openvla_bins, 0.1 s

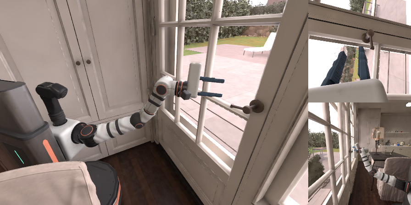R 236 -32 525, 95 14 -27, -14 99 3, 40. Camera 1211, -4 -88 -48

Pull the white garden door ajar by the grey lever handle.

136 141 130 138 122 127 108
